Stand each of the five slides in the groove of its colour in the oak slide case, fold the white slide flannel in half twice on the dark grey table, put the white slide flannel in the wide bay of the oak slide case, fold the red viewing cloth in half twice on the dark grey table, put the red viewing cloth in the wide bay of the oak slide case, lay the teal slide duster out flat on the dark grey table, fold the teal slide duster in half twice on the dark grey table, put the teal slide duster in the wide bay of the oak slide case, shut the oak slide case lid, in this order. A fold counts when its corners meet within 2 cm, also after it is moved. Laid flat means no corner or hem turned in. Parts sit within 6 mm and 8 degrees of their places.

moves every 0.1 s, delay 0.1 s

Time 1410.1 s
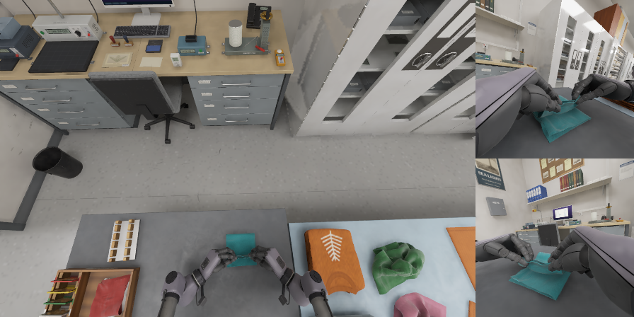C566 R513724232419557512484459590000t514544625i521555627m505554626r488543556l472540551e565643161 L493725230584553510485541410000t513456625i521447626m505443626r488457556l472460551e443645160

R500502495 L500502495
R500502496501500500500 L500502495501500500500
R500502497 L500501496
R500502496 L500501496
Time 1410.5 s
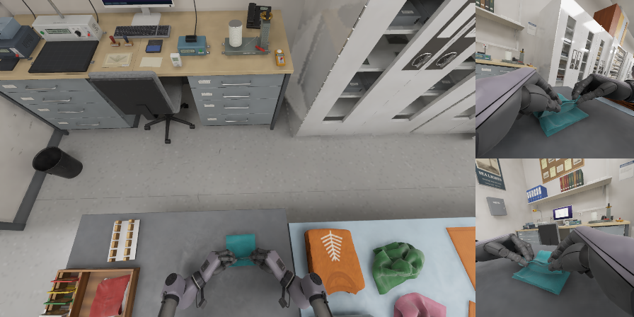C566 R513725230419557513485458590000t514544625i521555627m505554626r488543556l472540551e565642160 L493725228584553510485542410000t513456625i521447626m505443626r488457556l472460551e443645159

R500501496 L500501496500500501500
R500501497 L500501496
L500500498
hold
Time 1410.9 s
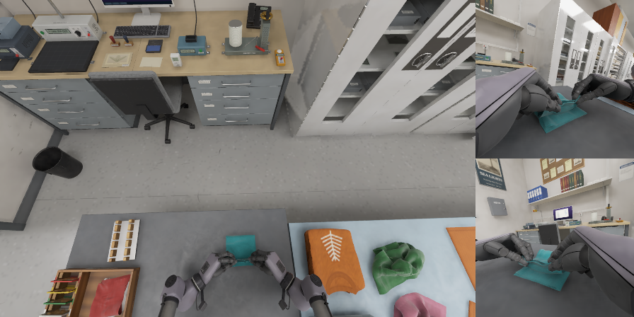C566 R513726229419557513484458589000t514544625i521555627m505554626r488543556l472540551e565642160 L493726227584553511485542411000t513456625i521447626m505443626r488457556l472460551e443644159

hold
hold
Rt504526489 L500500499500499500500t504475490
R501500499t503517493i499491496m500495496r500500502l500500501 Lt503484494i500506497m500506496r500501502l500501502
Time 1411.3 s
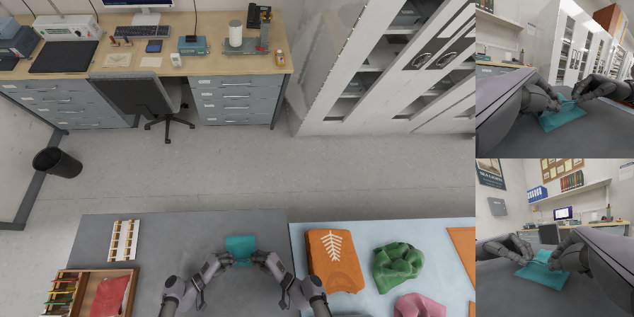C566 R513726229419557513484458589000t514544625i521555627m505554626r488543556l472540551e565642160 L493726227584553511485542411000t513456625i521447626m505443626r488457556l472460551e443644158

R501500498500500499500t502499498i500504499m500504499r500499505l500499504 L500500498500500501500t502503498i501495499m500498498r500501505l500501504
Rt501486499i501511499m500511500r500500507l501498508 L500499499500500501500t501516500i501486501m500492500r500503507l501503506
R500499499500501499500t501484499i501511499m500511501r500498507l501498506 L499499499500499501500t502518499i501488500m500491501r500502507l501502506
R500499499t500486500l500499504 L499500499500499501500i501492500m500493501r500501505l500501505
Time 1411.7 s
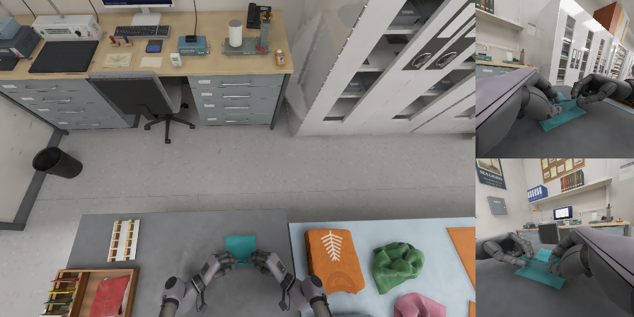C566 R514726228420558513484458590010t515536624i522561625m505561625r488542562l473538557e565642160 L493726226583554511485542410011t515464625i522438626m505438625r489460562l473462556e443644158

R500499498500501499500t500494500i500503500 L500500498t500505500i500498499r500500503
R500500498t500499500r500500501 L500499498499500501500m500500499
R500500498499500499500i500499500 Lm500501500
R500500499499500499500 L500500499500500501500
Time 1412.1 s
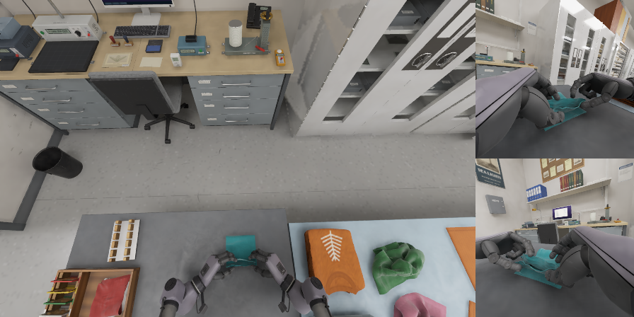C566 R514725228420559514485459590024t515527624i522567625m505566626r489540566l473537559e565641158 L493725225582556511485541410024t515473625i522434625m505434625r489460566l473463560e443643156

hold
hold
R500500498 L500500498499499500500
R501500496499500500500 L500500497
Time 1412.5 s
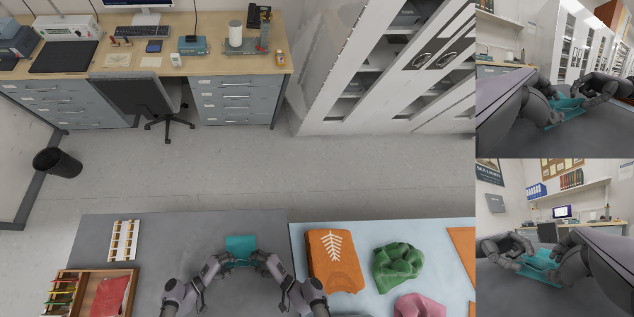C566 R514725227421560513484459590023t515528624i522566625m505566626r489540566l473537559e565641158 L493726225582556512485541410023t515473625i522434625m505435625r489460566l473463560e444643156

R501500495498500499500 L500500496499500501500
R501500496 L499501496499500501500
R500500495499500500500 L499501495498500501500
R501501494498500500500 L499501494498500501500
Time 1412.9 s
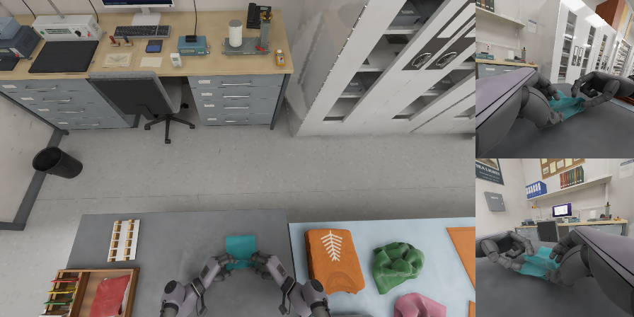C566 R514726225421561512484461591023t515528624i522566625m505566626r489540566l473537559e565640156 L492726223581557511485539409023t515473625i522434625m505435625r489460566l473463560e444642154

R501501494498500499500 L500500494498500501500
R501500494498500499500 L500500494498500501500
R501500494498500499500 L499500494498500501500
R501500493498500499500 L499500494498500501500
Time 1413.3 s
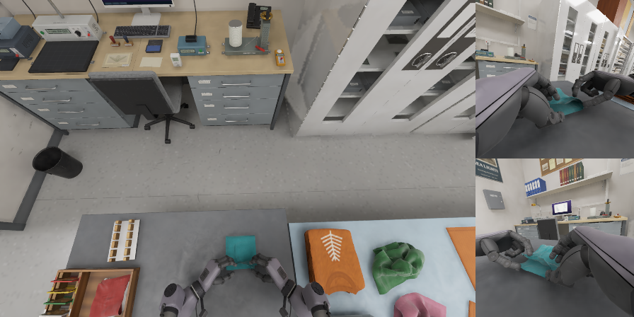C566 R515726223422562510484464592023t515528624i522566625m505566626r489540566l473537559e565639155 L492726221580559509484536408023t515473625i522434625m505435625r489460566l473463560e444641152

R501500493498500499500 L499500494498499501500
R500500493498501500500 L500500494498499501500
R500500494498501500500 L500500494498500500500
R501500495498500499500 L500500495498500500500
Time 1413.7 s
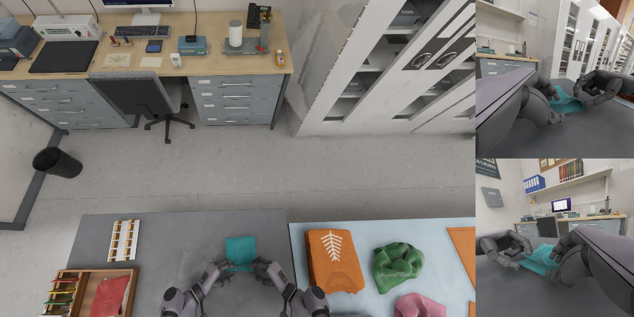C566 R515726220423563509484467593023t515528624i522566625m505566626r489540566l473537559e565637152 L492726218580560508485533407023t515473625i522434625m505434625r489460566l473463560e444639150

R501500495498500499500 L499501495498500501500
R501500495498500500500 L500500495498500501500
R500500495498500500500 L500500496
R500500496 L500500497499500501500
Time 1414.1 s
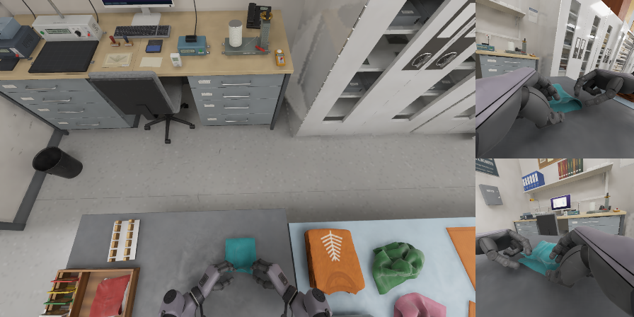C566 R515726217423563507484470594023t515528624i522566625m505566626r489540566l473537559e565636151 L492726216579561506484530406023t515473625i522434625m505434625r489460566l473463560e445638149

hold
L500500499
hold
hold
R501497500500500499500 L500497500500499500500
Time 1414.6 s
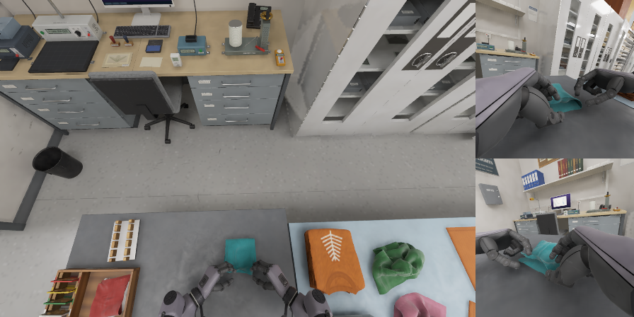C566 R515726217423564507484471594023t515528624i522566625m505566626r489540566l473537559e565635150 L492726215579562506484529406023t515473625i522434625m505434625r489460566l473463560e445637148

R501493501500501498500 L500493500500499501500
R501491501500501498500 L500491501501499502500
R501491501500501498500 L499491502501498502500
R501489503500502497500 L497490503
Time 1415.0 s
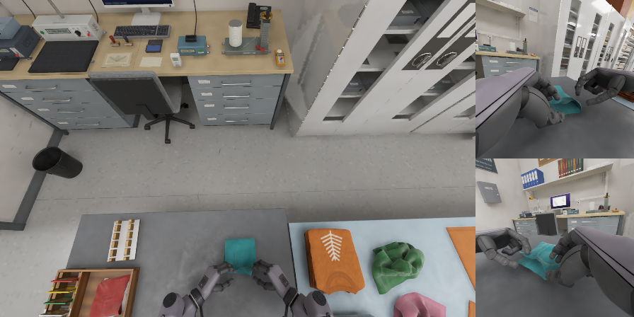C566 R516723217425566507484471594023t515528624i522566625m505566626r489540566l473537559e564633148 L492723216577563508485530406023t515473625i522434625m505434625r489460566l473463560e446636146

R501489503500502497500 L496489502501498502500
R501489505500502497500 L495489503501498503500
R502489506500502497500 L495490504500498502500
R502490507500502497500 L495490505501498502500
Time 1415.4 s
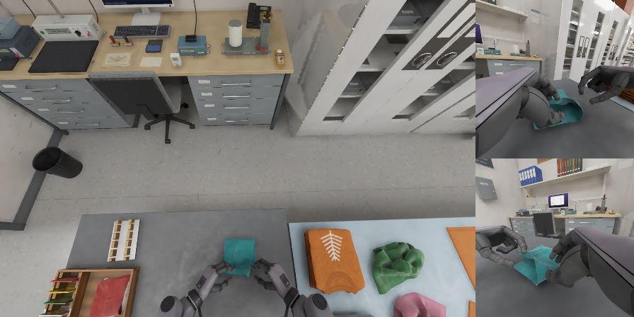C566 R517718219428569509485472595023t515528624i522566625m505566626r489540566l473537559e563630144 L490719217575565510487530405023t515473625i522434625m505434625r489460566l473463560e447632142

R501491507500502497500 L495491505501498502500
R501491508501502497500 L496492505501498502500
R501492508501501497500 L497493506501498502500
R501494507500501498500 L497494506
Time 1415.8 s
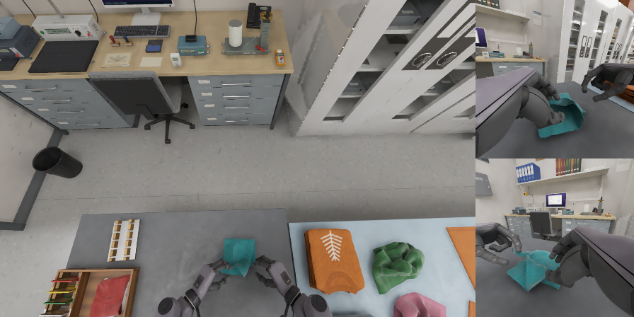C566 R517715222432572512486472595023t515528624i522566625m505566626r489540566l473537559e561628141 L488715219573567513489531406023t515473625i522434625m505434625r489460566l473463560e447630140

R501496506500501498500 L498495505500499501500
R500497504 L499497503
hold
R500500500
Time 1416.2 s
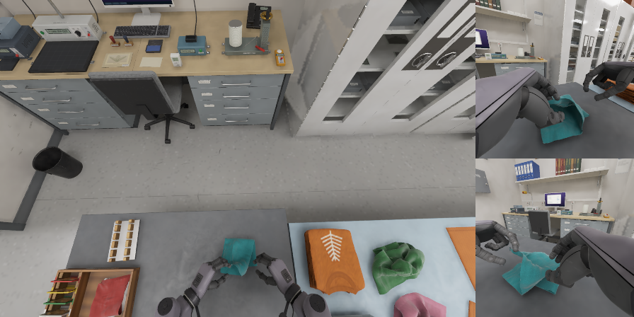C566 R518713224433574512487472595023t515528624i522566625m505566626r489540566l473537559e559627141 L487714221572568514489531405023t515473625i522434625m505434625r489460566l473463560e447629139

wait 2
R501499498502499498500
R501498495504497497500
R502498493505496496500
R502498493505496496500
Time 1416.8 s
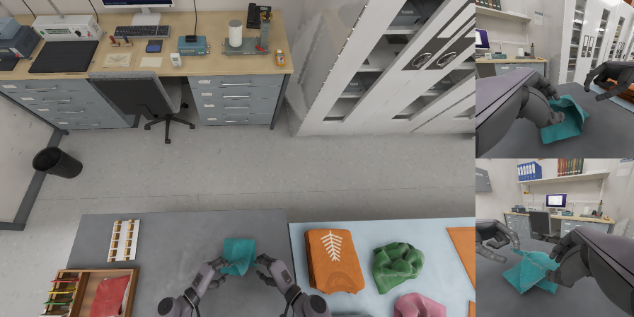C566 R518713223435575513484470594023t515528624i522566625m505566626r489540566l473537559e560626140 L487714221572568514489531405023t515473625i522434625m505434625r489460566l473463560e447629139

R501498492506496495500
R501498492507496495500
R501498492507495495500
R501499492507494494500
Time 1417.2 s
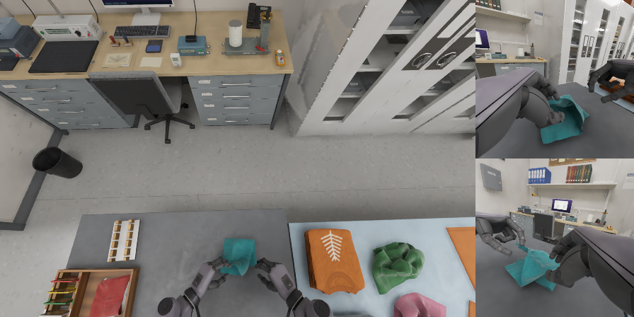C566 R519712220440578516476463590023t515528624i522566625m505566626r489540566l473537559e562624138 L487714221572568514489531405023t515473625i522434625m505434625r489460566l473463560e447629139

R500499492508494494500
R500499491508494494500
R499500491508495494500
R498501491509494494500
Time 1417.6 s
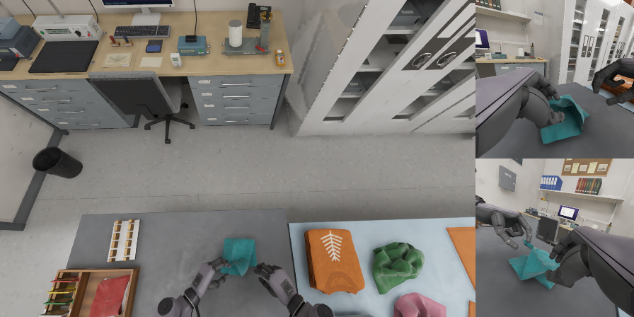C566 R519712217444581520466457584023t515528624i522566625m505566626r489540566l473537559e563622137 L487714221572568514489531405023t515473625i522434625m505434625r489460566l473463560e447629139

R497502491509494493500
R496503491508494493500
R494504490509493493500
R492504491509493493500
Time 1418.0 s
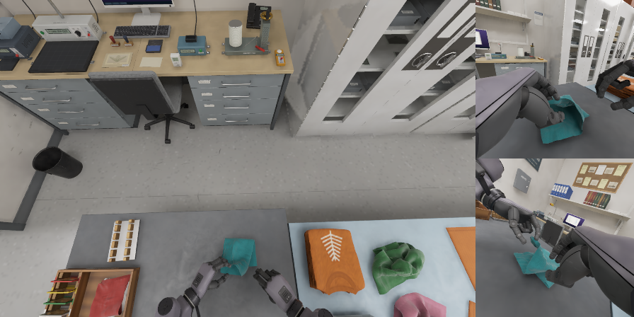C566 R518712213452583527453450573023t515528624i522566625m505566626r489540566l473537559e563621136 L487714221572568514489531405023t515473625i522434625m505434625r489460566l473463560e447629139

R492504492509493493500
R491505492509493493500
R491506492509494493500
R491506494509494493500
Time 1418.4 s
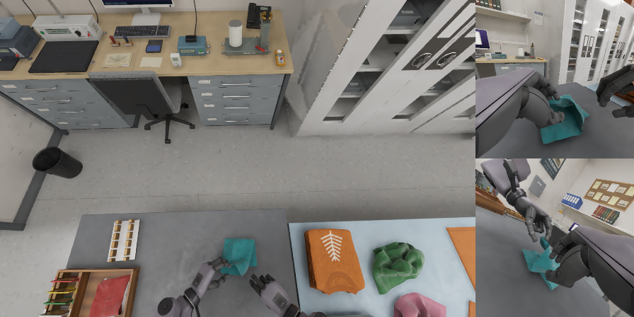C566 R515714209457584533441446560023t515528624i522566625m505566626r489540566l473537559e559621136 L487714221572568514489531405023t515473625i522434625m505434625r489460566l473463560e447629139

R491505495509493493500
R492505496509493493500
R492505497509493493500
R491505497509494493500
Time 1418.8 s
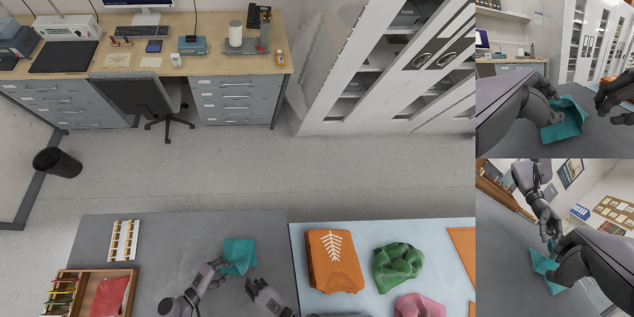C566 R511717208463583542430446546023t515528624i522566625m505566626r489540566l473537559e555622136 L487714221572568514489531405023t515473625i522434625m505434625r489460566l473463560e447629139

R491505497509494493500
R491505497508494493500
R491506498508494494500
R492506498508494494500
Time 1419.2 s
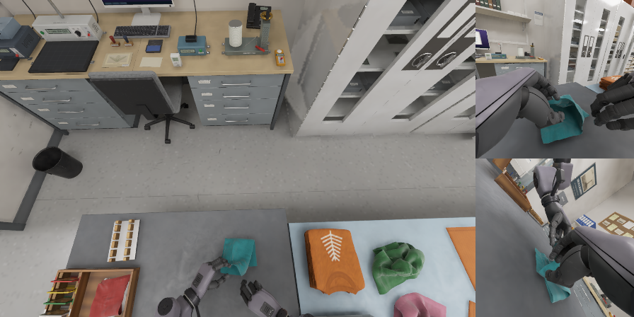C566 R508719206468581549420449532023t515528624i522566625m505566626r489540566l473537559e551622137 L487714221572568514489531405023t515473625i522434625m505434625r489460566l473463560e447629139

R493505499508494494500
R493505498507495494500
R493505499506495494500
R494504500506496495500
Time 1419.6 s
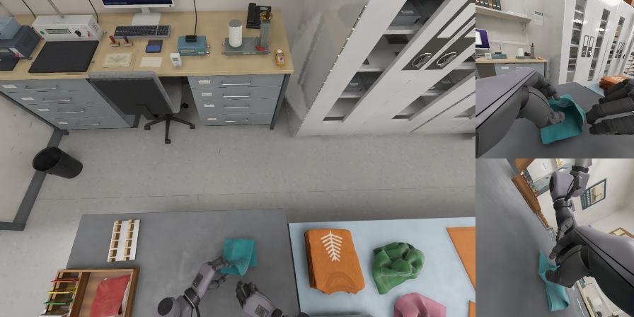C566 R505721206470577556414453519023t515528624i522566625m505566626r489540566l473537559e547624138 L487714221572568514489531405023t515473625i522434625m505434625r489460566l473463560e447629139

R495504502
R496503503501499499500
R497503504
R497503504
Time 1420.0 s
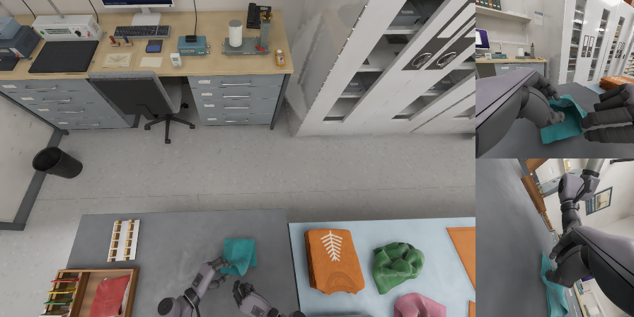C566 R502723207472575559411456513023t515528624i522566625m505566626r489540566l473537559e545625139 L487714221572568514489531405023t515473625i522434625m505434625r489460566l473463560e447629139

hold
hold
hold
R502500501t500498500i500503500m500502499
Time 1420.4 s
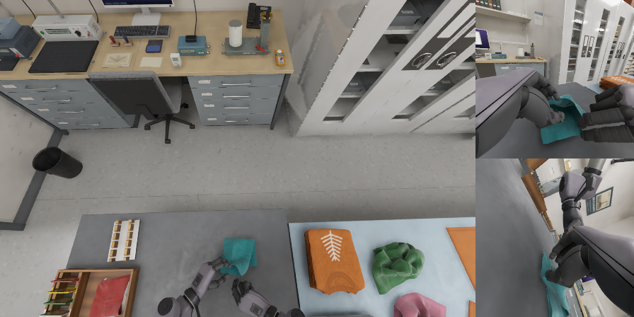C566 R501724208471575559411456513023t515528624i522566625m505566626r489540566l473537559e544626140 L487714221572568514489531405023t515473625i522434625m505434625r489460566l473463560e447629139

R503500501t500494500i501506500m500505499
R504500501m500505500
R503500502
R503500505
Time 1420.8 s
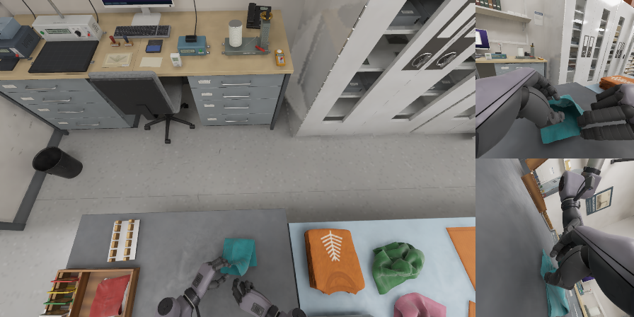C566 R503724208471575559411456513034t515523624i523571625m505571625r489540566l473537559e545626140 L487714221572568514489531405023t515473625i522434625m505434625r489460566l473463560e447629139

R502501508
R502501509
R502501510
R501501509
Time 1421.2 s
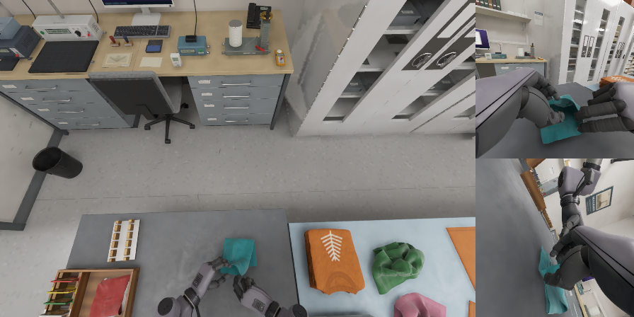C566 R504724211471575559411456513035t515522624i523572625m505571625r489540566l473537559e546627141 L487714221572568514489531405023t515473625i522434625m505434625r489460566l473463560e447629139

R500501508
R499501507
R500501507
R500501505
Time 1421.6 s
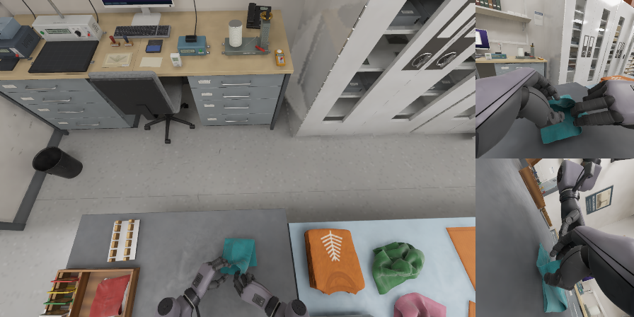C566 R504724215471575559411456513035t515522624i523572625m505572625r489540566l473537559e546629143 L487714221572568514489531405023t515473625i522434625m505434625r489460566l473463560e447629139

hold
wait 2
Rt500503500i500497500m500497500
Rt500505500i500496500m500495500
Ri500496500m500495500
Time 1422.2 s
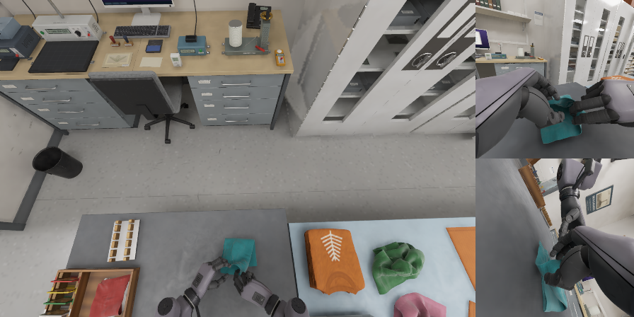C566 R504725216472575559411456513033t515523624i523571625m505571625r489540566l473537559e546629143 L487714221572568514489531405023t515473625i522434625m505434625r489460566l473463560e447629139

Rt500504500i500496500m500495500
Rt500503500i500496500m500495500
Rt500503500i500496500m500495500
Rt500503500i500496500m500495500
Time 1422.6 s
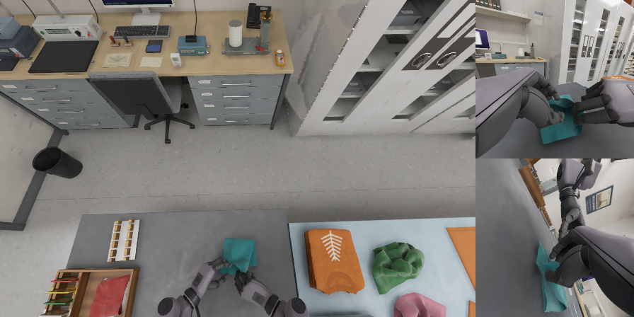C566 R504725216471575559411456513022t515528624i522565625m505564625r489540566l473537559e546629143 L487714221572568514489531405023t515473625i522434625m505434625r489460566l473463560e447629139

Rt500504500i500496500m500495500
Ri500496500m500495500
Rt500504500i500496500m500495500
Rt500504500i500495500m500495500
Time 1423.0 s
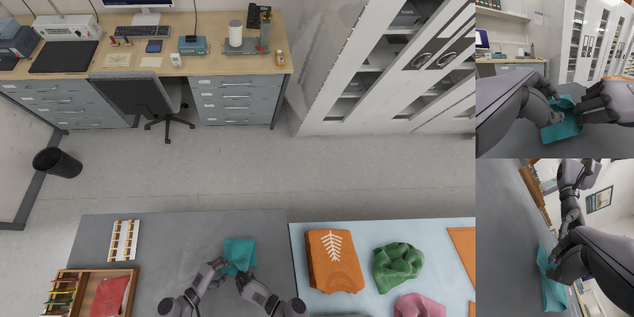C566 R504725216471575559411456513012t515532624i522560625m505558625r489540566l473537559e546629143 L487714221572568514489531405023t515473625i522434625m505434625r489460566l473463560e447629139

Rt500504500i500495500m500495500
Rt500504500i500495500m500494500
Rt500504500i500495500m500494500
Rt500504500i500495500
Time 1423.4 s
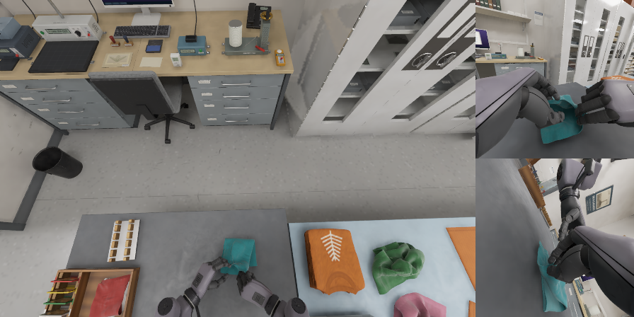C566 R504725216471575559411456513001t515537624i521555625m505551626r489540566l473537559e546629143 L487714221572568514489531405023t515473625i522434625m505434625r489460566l473463560e447629139

Rt500505500i499494499m500497499
Rt500507500i499494499m500497499
Rt500508499
Rt500509499
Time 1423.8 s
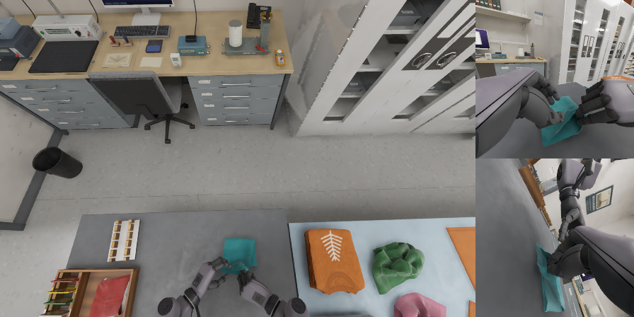C566 R504725216471575559411456513000t515538626i521549625m505549627r489540566l473537559e546629143 L487714221572568514489531405023t515473625i522434625m505435625r489460566l473463560e447629139

Rt501509497i500498499m500495497
Rt501513496i500495498m500493496r500500498l500500498
Rt502517494i499493497m500491495r500500497
R500500501r500500497l500500497
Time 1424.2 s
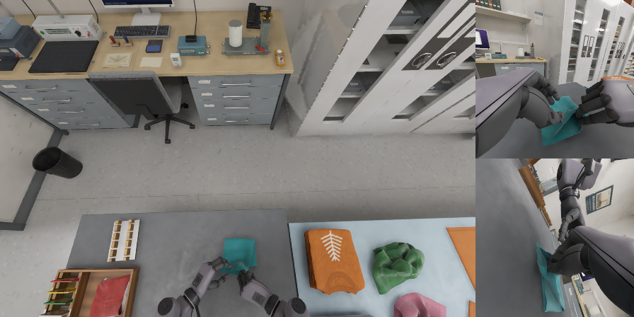C566 R504725216471575559411456513000t514539626i520547624m505550627r489540565l473538559e546629143 L487714221572568514489531405023t515473625i522434625m505435625r489460566l473463560e447629139

Rr500500497
Rr500500497l500500498
R501500501r500500497l500500498
Rr500500497l500500498
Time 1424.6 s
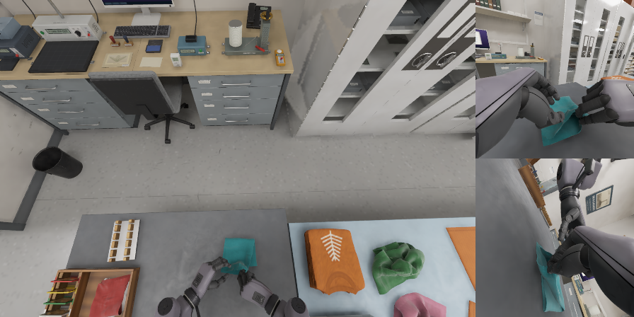C566 R504725216471575559411456513000t514539626i520546624m505550627r489540561l473538556e546629143 L487714221572568514489531405023t515473625i522434625m505435625r489460566l473463560e447629139

R500500501r500501497l500501498
R500500501l500501498
Rr500501498l500501498
Rr500501498l500501498
hold
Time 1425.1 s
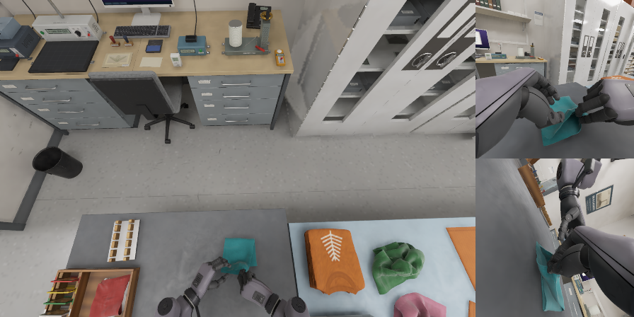C566 R504725216471575559411456513000t514539626i520546624m505550627r488542557l473539552e546630144 L487714221572568514489531405023t515473625i522434625m505435625r489460566l473463560e447629139

Rr500501499l500501499
Rl500501499
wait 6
R501499501
R503499503500499500500
R504499504500499499500
R505499504501499499500
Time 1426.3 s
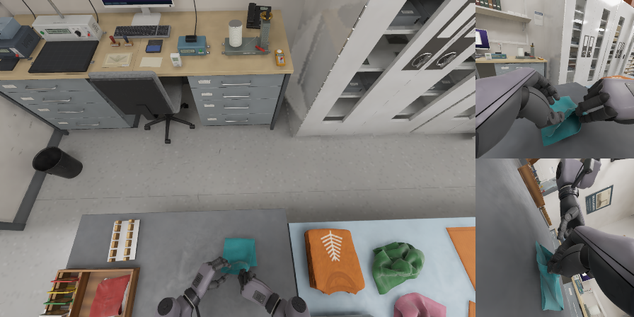C566 R504724217471575559411456512000t514539626i520546624m505550627r488543555l472540551e546630144 L487714221572568514489531405023t515473625i522434625m505435625r489460566l473463560e447629139

R505499504501498499500
R506499505501498498500
R506499506
R506500505501499498500
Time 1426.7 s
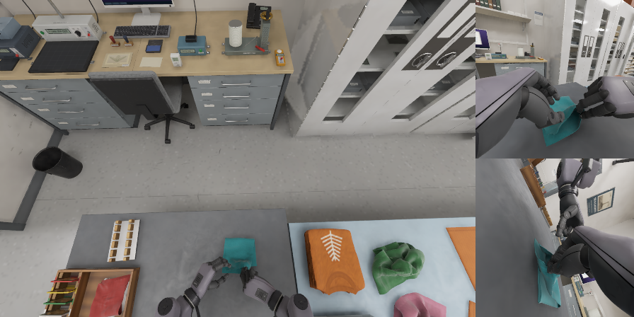C566 R507724219471575559410458509000t514539626i520546624m505550627r488543555l472540551e548630144 L487714221572568514489531405023t515473625i522434625m505435625r489460566l473463560e447629139

R506500505501498498500
R506500505501498499500
R506501505501498499500
R506502504
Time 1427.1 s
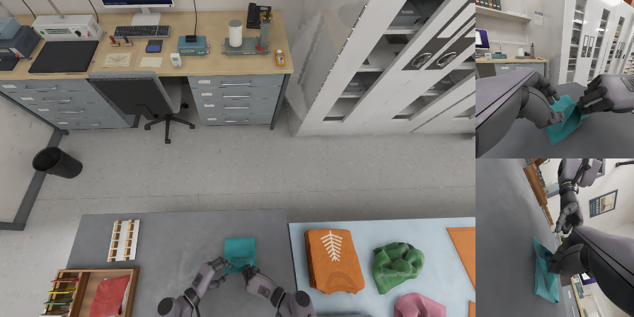C566 R509724221472575560409460507000t514539626i520546624m505550627r488543555l472540551e550631145 L487714221572568514489531405023t515473625i522434625m505435625r489460566l473463560e447629139

R506502504500499499500
R505501504501499498500
R505501503
R504501502500499499500
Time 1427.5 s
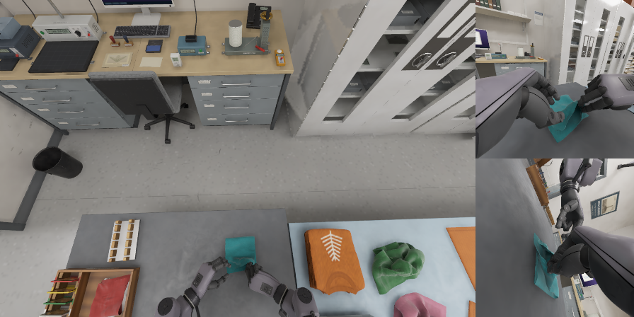C566 R512724223472575560408462505000t514539626i520546624m505550627r488543555l472540551e552632146 L487714221572568514489531405023t515473625i522434625m505435625r489460566l473463560e447629139

hold
R500500501
hold
hold
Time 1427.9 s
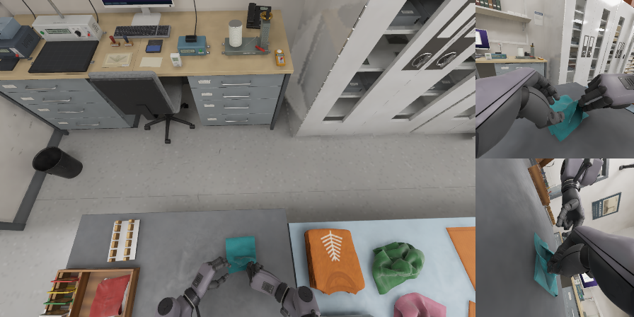C566 R513725224472575560407463504000t514539626i520546624m505550627r488543555l472540551e553633146 L487714221572568514489531405023t515473625i522434625m505435625r489460566l473463560e447629139

L500501501501500501500t500501500i500498501m500498500
L500503502501499501500t500505500i500495501m500494500
L501504503501499501500t500508500i501492500m500491500
L501504504502499501500t500510500i501490500m500490500
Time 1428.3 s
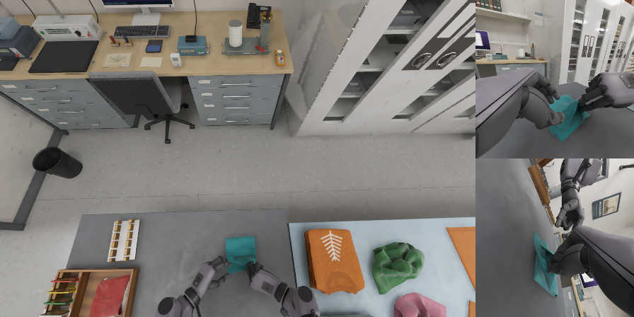C566 R513725224472575560407463504000t514539626i520546624m505550627r488543555l472540551e553633146 L487714222571569515490531406030t515476625i522430626m505430625r489460566l473463560e448629139

L501504504502499501500t500511500i501490500m500490500
L501505503501499501500t500511500i501490500m500489500
L502506503502499502500t500511500i501489500m500489500
L502506503502499502500t500510500i501490500m500491500
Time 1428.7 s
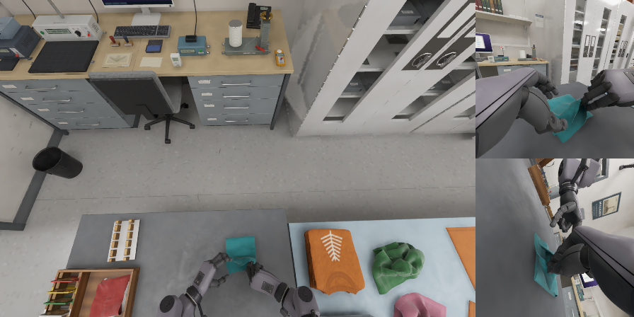C566 R513725224472575560407463504000t514539626i520546624m505550627r488543555l472540551e553633146 L487717223570570518491534406057t515489625i524417626m505417626r489460566l473463560e448631140

L502506503502498502500
L502506502502498501500m500497500
L502506502502499501500
L501506502502499502500
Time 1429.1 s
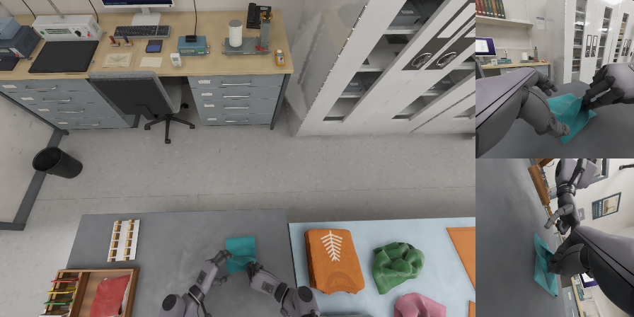C566 R513725224472575560407463504000t514539626i520546624m505550627r488543555l472540551e553633146 L488719224568570522492536407072t515497625i524409626m505410626r489460566l473463560e449632142

L502506502502499502500
L502507501502499501500
L502506501502499501500
L502505501501499501500
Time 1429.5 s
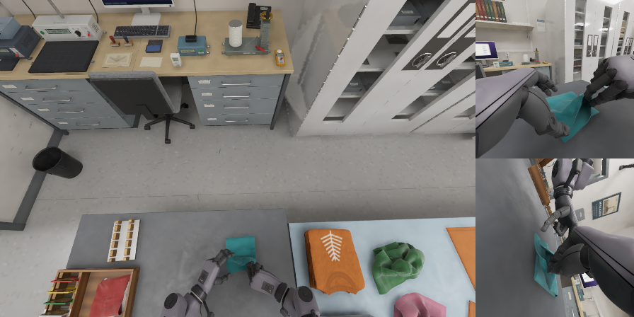C566 R513725224472575560407463504000t514539626i520546624m505550627r488543555l472540551e553633146 L489722225566571525493539408073t515497625i524409626m505409626r489460566l473463560e449634144

L502505500501499501500
L501504500501499501500
L500502500
hold
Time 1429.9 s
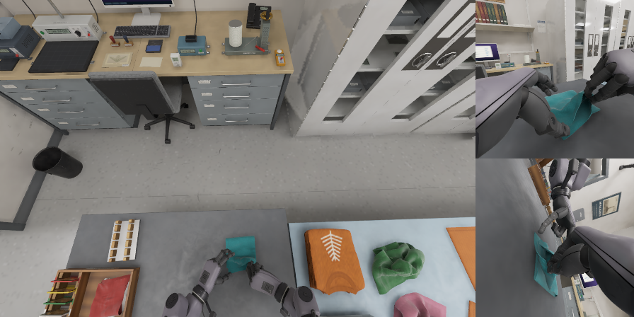C566 R513725224472575560407463504000t514539626i520546624m505550627r488543555l472540551e553633146 L489724226564572527493540409073t515497625i524409626m505409626r489460566l473463560e450635145

hold
L501503501
L501505502
L501505503
L500505502
